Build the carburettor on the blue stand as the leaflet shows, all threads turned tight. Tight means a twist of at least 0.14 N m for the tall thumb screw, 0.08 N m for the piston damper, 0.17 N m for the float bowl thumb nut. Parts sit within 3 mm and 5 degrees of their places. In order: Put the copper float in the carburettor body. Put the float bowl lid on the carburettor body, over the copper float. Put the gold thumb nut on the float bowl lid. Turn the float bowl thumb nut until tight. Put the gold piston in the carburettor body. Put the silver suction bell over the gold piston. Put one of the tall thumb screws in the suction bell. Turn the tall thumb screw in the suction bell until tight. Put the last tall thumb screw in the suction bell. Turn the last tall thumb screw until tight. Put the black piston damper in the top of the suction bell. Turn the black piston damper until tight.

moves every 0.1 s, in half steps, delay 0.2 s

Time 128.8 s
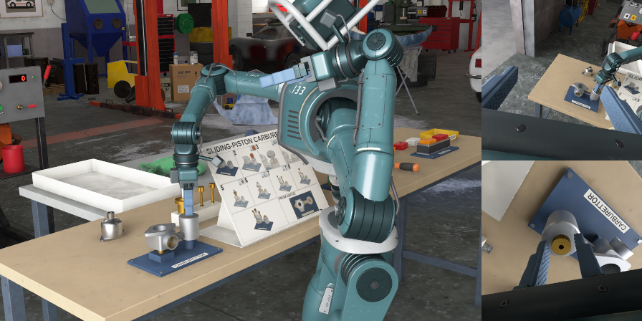C514 R460640663499600500516500401033e479559730 L516541562414529542545506589110e551591506

hold
hold
R500500498500502500500
R500500498500534500500
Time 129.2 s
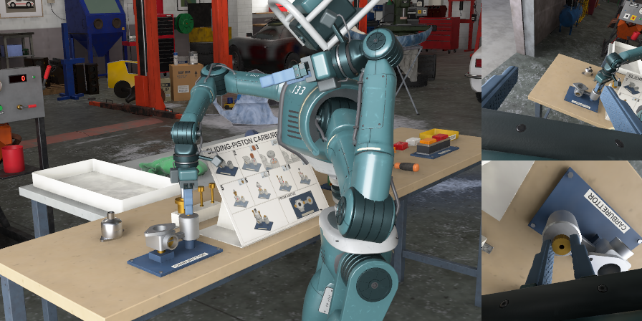C514 R460640663499600500516500401022e479559730 L516541562414529542545506589110e551591506

R500500498500576500494
R500500498500598500500e498498496
R500500498500604500500
R500500498500602500500
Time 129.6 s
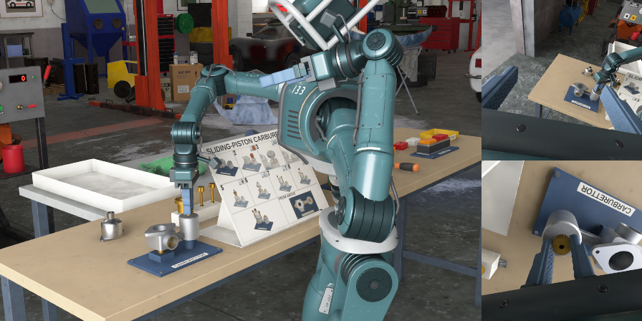C514 R460640663499600500469500405022e479559730 L516541562414529542545506589110e551591506

R500500498500604500500
R500500498500604502500e500500500
R500500498500602502500
R500500498500602500500
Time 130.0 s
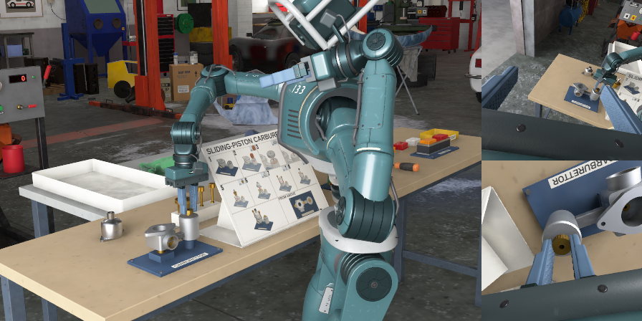C514 R460640663499600500411499454022e479560730 L516541562414529542545506589110e551591506

R500500498500604500500e500500500
R500500498500602502500
R500500498500602502500
R500500498500602502500
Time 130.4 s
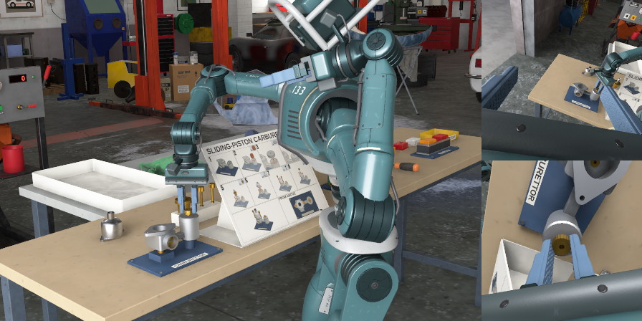C514 R460640663499600501404499528022e479560730 L516541562414529542545506589110e552591506

R500500498500602502500e500502500
R500500498500604502500
R500500498500602502500
R500500498500602502500e500498502
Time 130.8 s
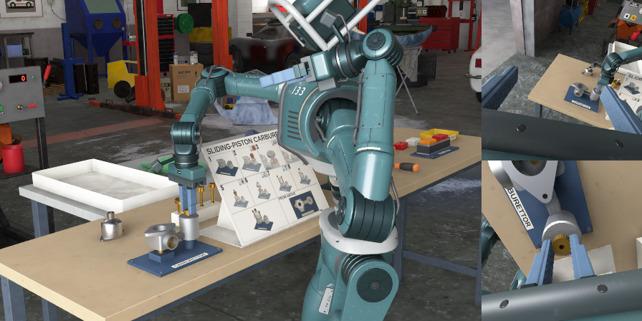C514 R460640663499600500452499587022e479561731 L516541562414529542545506589110e552591505

R500500498500602502500
R500500498500602500500
R500500498500602500500
R500500498500602500500e500500500
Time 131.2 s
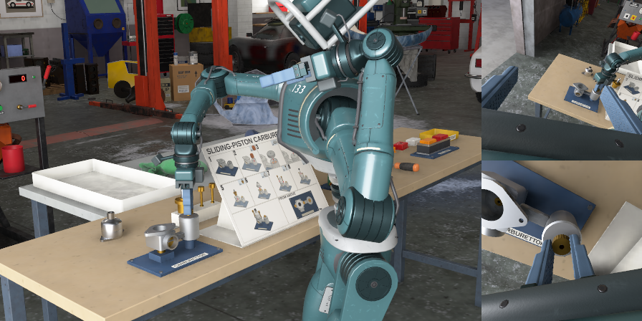C514 R460640663499600501526500596022e479561731 L516541562414529542545506589110e551591506

R500500498500604500500
R500500498500604502500
R500500498500600502500
R500500498500568500500
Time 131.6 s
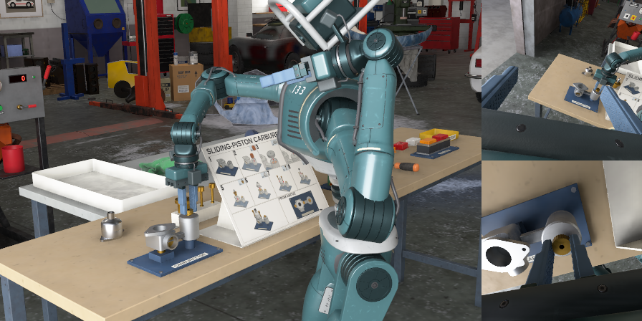C514 R460640663499600501587501550022e480562731 L516541562414529542545506589110e551591506

hold
hold
R500500498500500500500
hold
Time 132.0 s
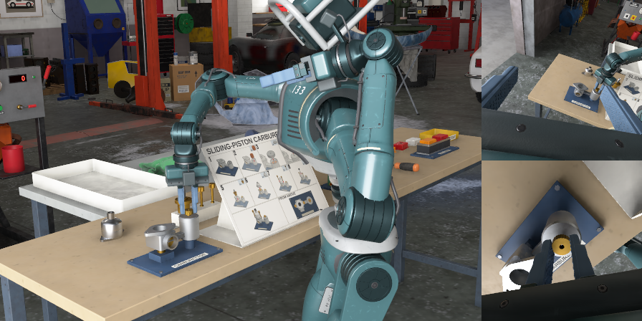C514 R460640663499600501598501522022e480563731 L516541562414529542545506589110e551591506

R500500498500500500511
hold
hold
hold
R500500502500496500500
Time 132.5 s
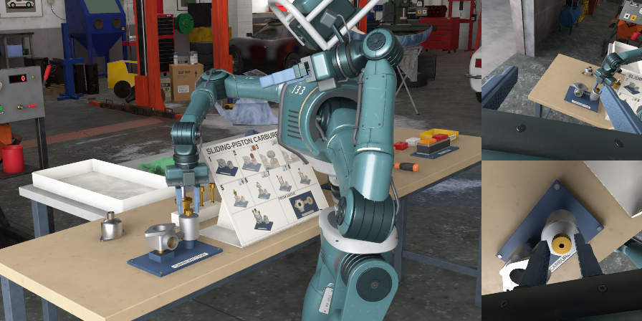C514 R460640662499600501598501522033e480563731 L516541562414529542545506589110e551591506

R500500502500464500500e500490500
R500500500500424500500
R500500500500404500500
R500500500500400498500
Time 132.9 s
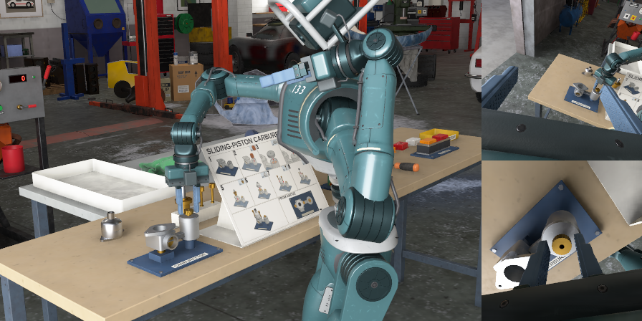C514 R460640663499600501587501548033e479562731 L516541562414529542545506589110e551591506

R500500500500398498500
R500500500500398500500e500492500
R500500500500398500500
R500500500500398500500
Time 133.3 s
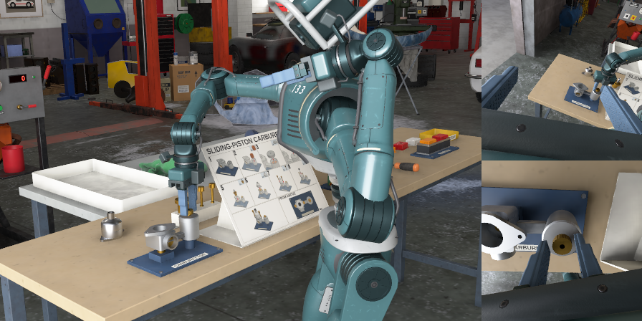C514 R460640663499600501529500596033e479561731 L516541562414529542545506589110e551591506

R500500500500396498500
R500500500500398498500
R500500500500398500500e500492500
R500500500500398500500
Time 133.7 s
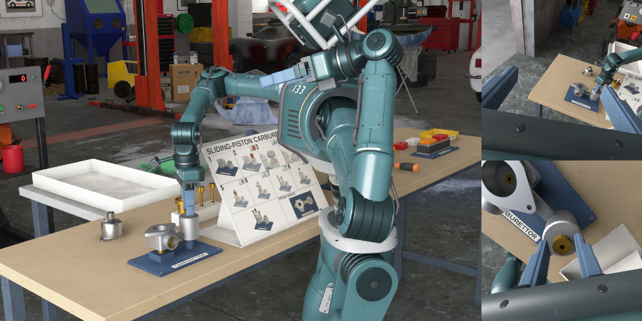C514 R460640663499600501454499589033e479561731 L516541562414529542545506589110e551591506

R500500500500398500500
R500500500500398498500
R500500500500398498500
R500500500498398498500e500494498
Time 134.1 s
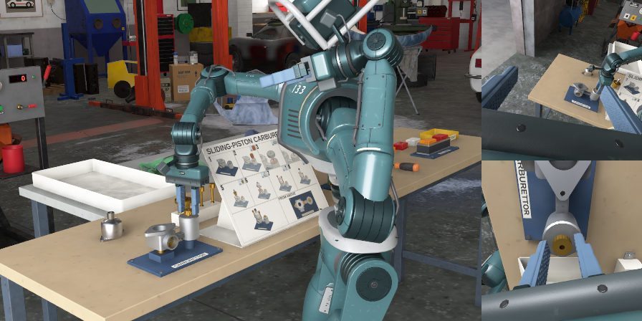C514 R460640663499600501405499531033e479560730 L516541562414529542545506589110e551591506

R500500500498398500500
R500498500500398500500
R500500500500398500500
R500500500500398500500
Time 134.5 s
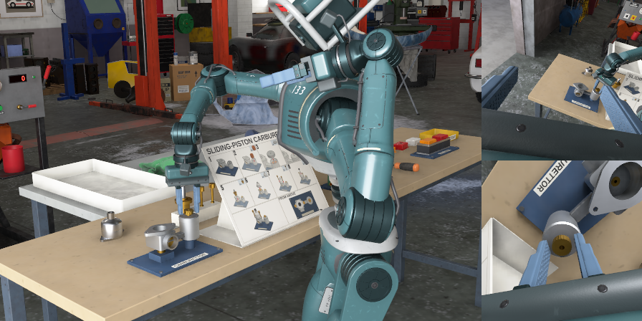C514 R460640663499600500410499455033e479560730 L516541562414529542545506589110e551591506

R500500500500398500500e498492494
R500500500500398500500
R500500500500398498500
R500500500500402498500
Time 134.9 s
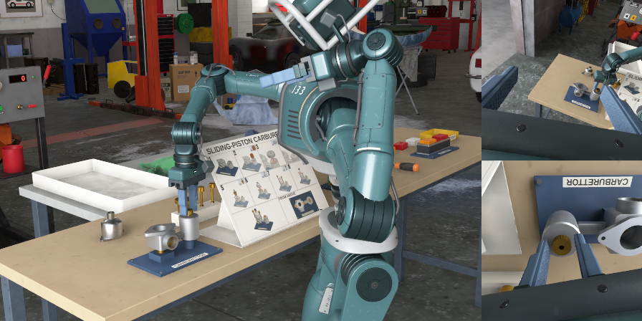C514 R460640663499600500467500406033e479559730 L516541562414529542545506589110e551591506

R500500500500432500500
R500500500500474500500
hold
R500500500500500500484
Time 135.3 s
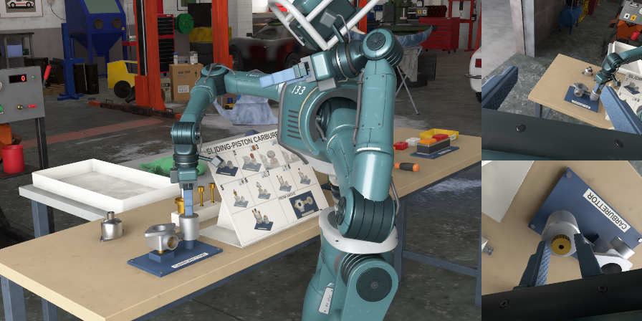C514 R460640663499600500516500401033e479559730 L516541562414529542545506589110e551591506

hold
hold
hold
R500500498500504500500
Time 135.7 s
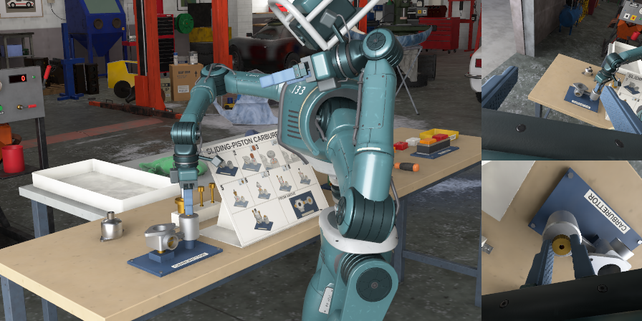C514 R460640663499600500516500401022e479559730 L516541562414529542545506589110e551591506

R500500498500534500494
R500500498500576500500e500496500
R500500498500598500500
R500500498500602502500
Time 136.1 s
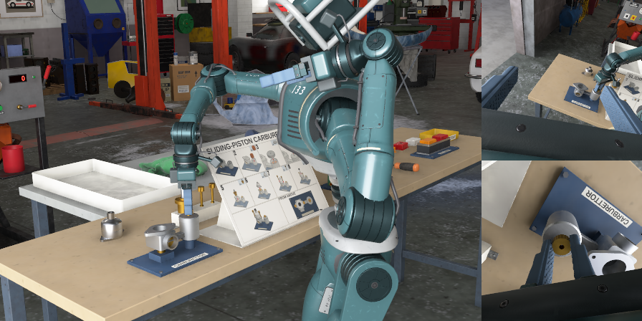C514 R460640663499600500488500401022e479559730 L516541562414529542545506589110e551591506

R500500498500602502500
R500500498500604500500
R500500498500602500500e498498496
R500500500500602500500
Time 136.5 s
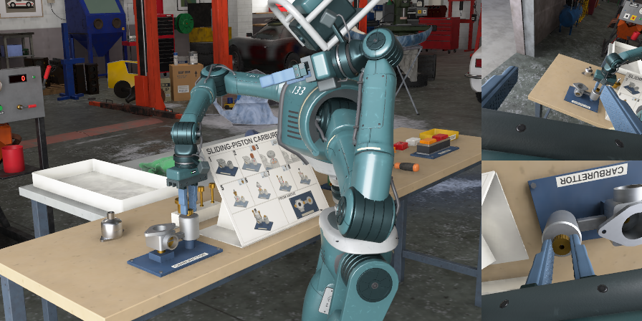C514 R460640663499600500422500437022e479560730 L516541562414529542545506589110e552591506

R500500500500602500500
R500500500500602502500
R500500498500604502500
R500500498500602500500e500498500
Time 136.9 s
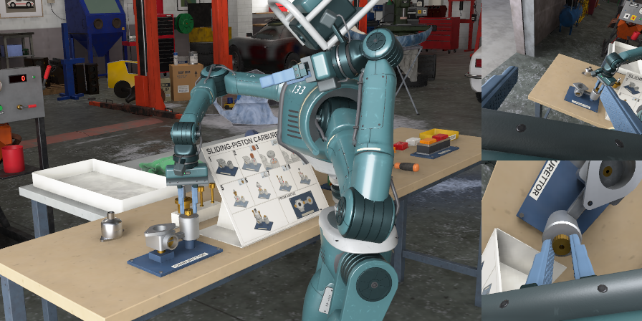C514 R460640663499600500400499509022e479560731 L516541562414529542545506589110e551591506

R500500498500602500500
R500500500500602502500
R500500500500602502500
R500500498500602500500e498500496
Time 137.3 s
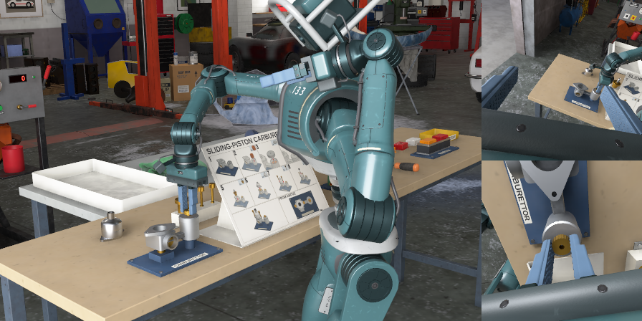C514 R460640663499600500436499576022e480561731 L516541562414529542545506589110e552591506

R500500498500602500500
R500500498500604500500
R500500498502602500500
R500500498502602500500
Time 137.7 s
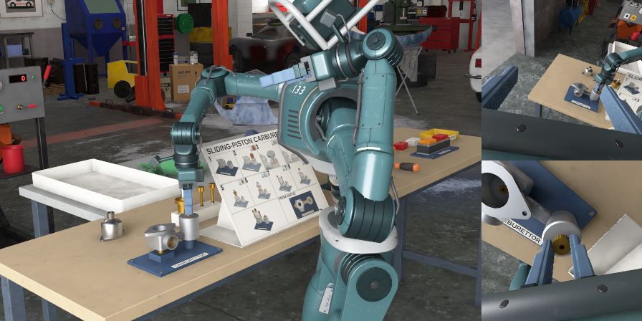C514 R460640663499600500508500600022e480561731 L516541562414529542545506589110e551591506

R500500498500602500500e500502500
R500500498500602502500
R500500498500602502500
R500500498500600500500e500502500
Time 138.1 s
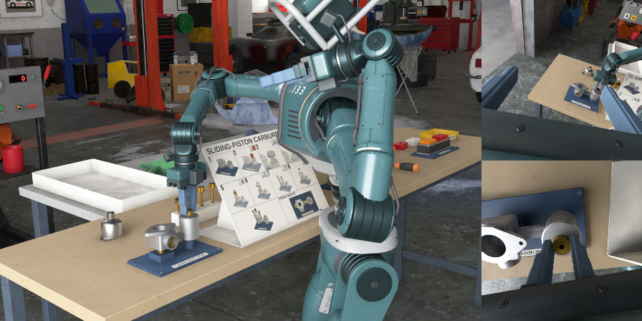C514 R460640663499600501575500566022e480562731 L516541562414529542545506589110e551591506

R500500498500568500500
R500500498500528500500
hold
hold
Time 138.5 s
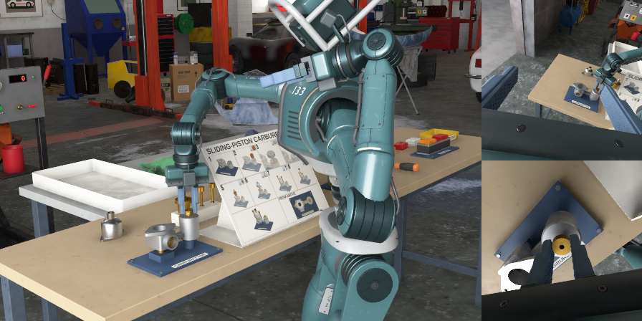C514 R460640663499600501598501522022e480562731 L516541562414529542545506589110e552591505

R500500498500498500511
hold
hold
hold
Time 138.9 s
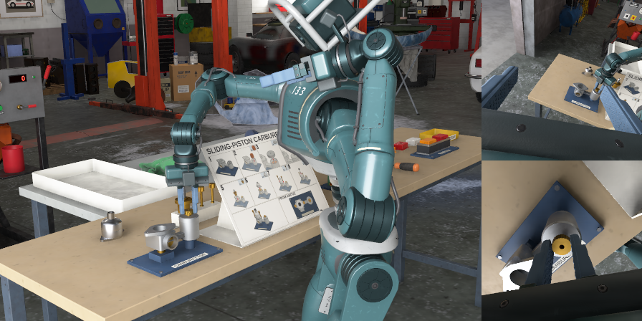C514 R460640663499600501598501522033e479562731 L516541562414529542545506589110e552591505

R500500502500496500500
R500500500500466500500
R500500500500424500500
R500500500500404500500e500496500
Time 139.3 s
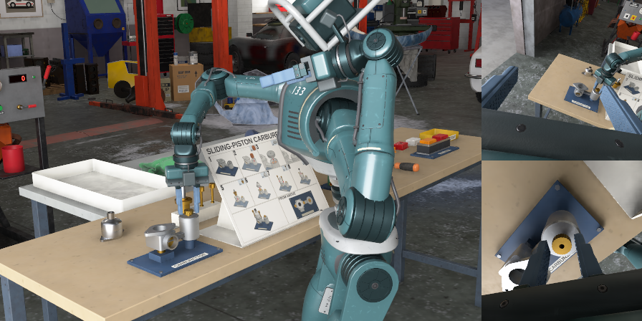C514 R460640663499600501595501532033e480562731 L516541562414529542545506589110e552591505

R500500500500398500500
R500500500500398498500
R500500500500398498500e498492496
R500500500500398500500
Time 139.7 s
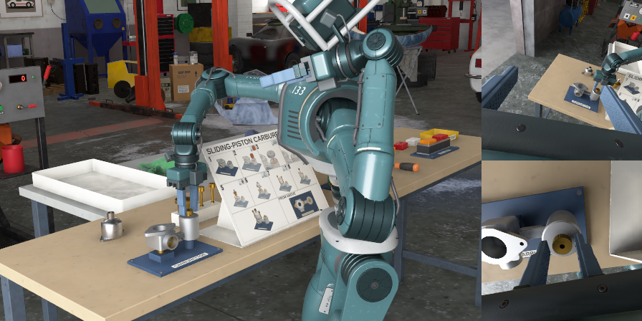C514 R460640663499600501547500588033e479562731 L516541562414529542545506589110e551591506

R500500500500398500500
R502502500500398498500
R500500500500398498500
R500500500500398500500e500494500
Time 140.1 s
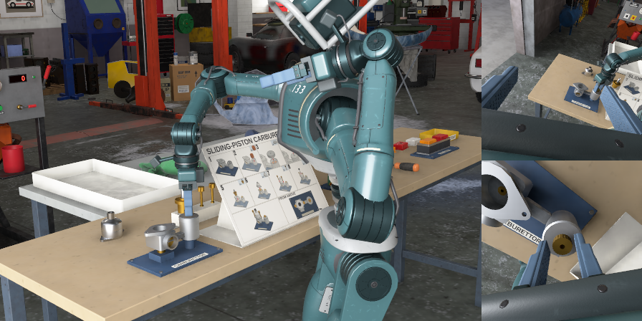C514 R460641663499600501472499596033e479561731 L516541562414529542545506589110e551591506

R500500500498396500500
R500498500498398500500
R500500500500400500500
R500500500500398500500e498492494
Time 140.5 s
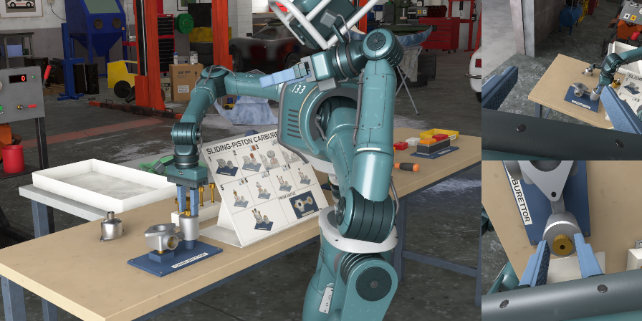C514 R460640663499600500413499549033e479561731 L516541562414529542545506589110e551591506

R500500500500396498500
R500500500500398498500
R500500500500398500500
R500500500500398500500
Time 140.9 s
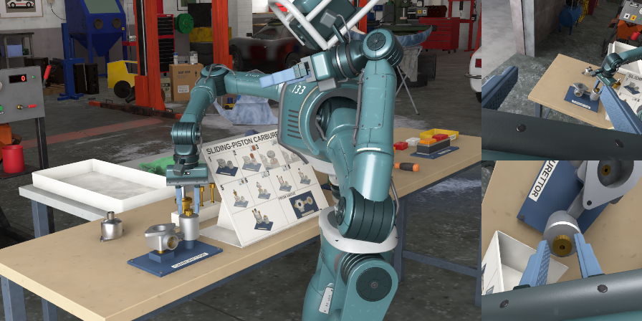C514 R460640663499600500403499474033e479560730 L516541562414529542545506589110e551591506

R500500500500398500500
R500500500500398500500e498492494
R500500500500398500500
R500500500500398500500
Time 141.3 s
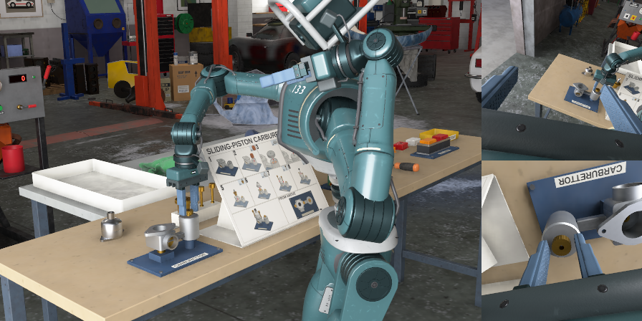C514 R460640663499600500449500414033e479559730 L516541562414529542545506589110e551591506

R500500500500400498500
R500500500500432498500
R500500500500472500500
hold
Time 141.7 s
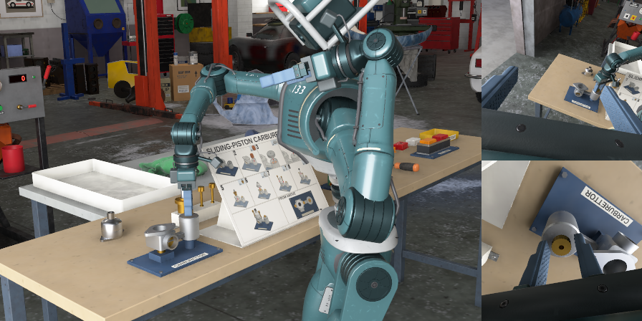C514 R460640663499600500513500401033e479559730 L516541562414529542545506589110e551591506

R500500500500500500484
hold
hold
hold
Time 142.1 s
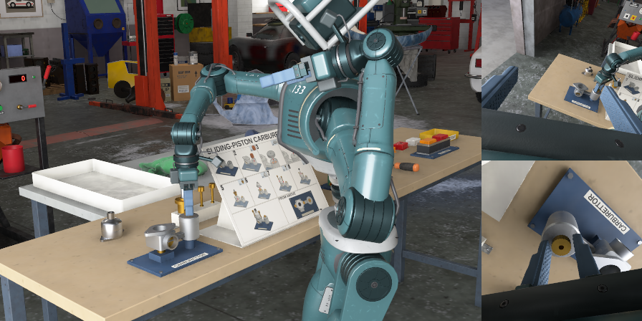C514 R460640663499600500516501401023e479559730 L516541562414529542545506589110e551591506

R500500498500504500500
R500500498500538500494
R500500498500580500500e500498500
R500500498500602502500
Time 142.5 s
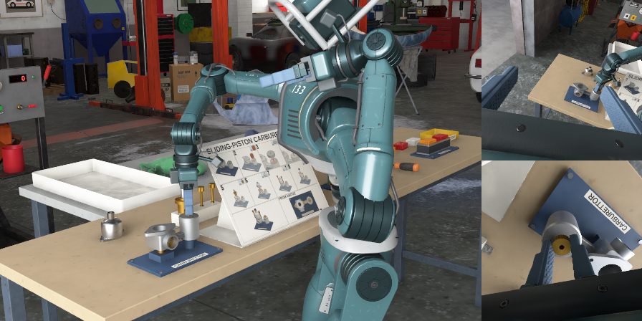C514 R460640663499600500505500400022e479559730 L516541562414529542545506589110e551591506

R500500498500606502500
R500500500500606500500
R500500500500608500500e500498500
R500500500500608502500
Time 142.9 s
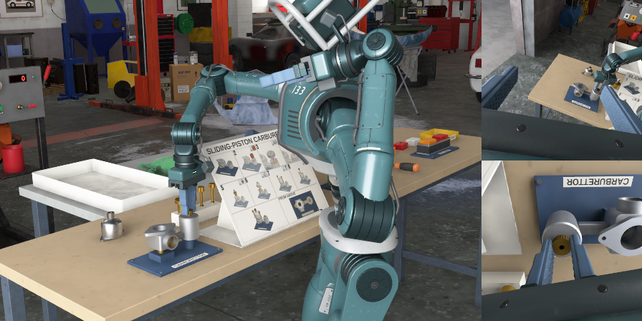C514 R460641663499600500433500426022e479560730 L516541562414529542545506589110e551591506

R500500500500608502500
R500500500500608500500
R500500500500608500500e500500500
R500500500500606502500
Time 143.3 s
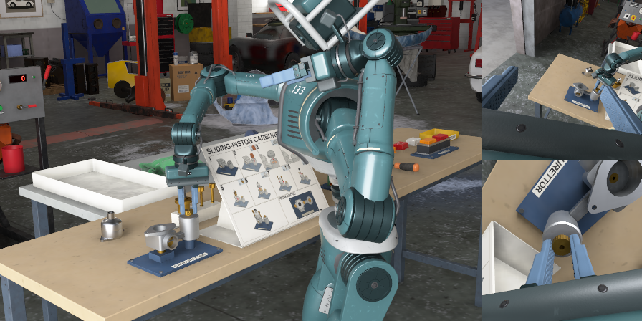C514 R460641663499600500400499499022e479560730 L516541562414529542545506589110e551591506

R500500500500608502500
R500500500500608502500
R500500500500608502500e500500500
R500500500500608500500
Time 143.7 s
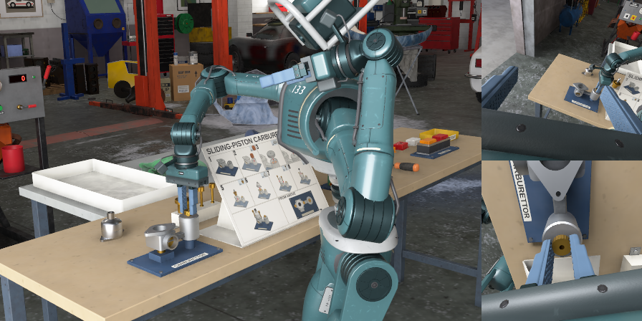C514 R460641663499600500430499572022e479561731 L516541562414529542545506589110e551591506

R502500500502608500500
R502500498502606500500
R502500498500606500500e500498500
R502500498500598500500
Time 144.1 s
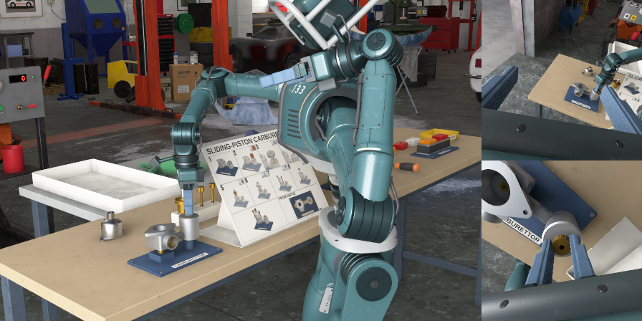C514 R460641663499600500504500600022e480562731 L516541562414529542545506589110e551591506

R502500498500584500500
R502500498500570500500
R500500498500560500500
R500500498500538500500
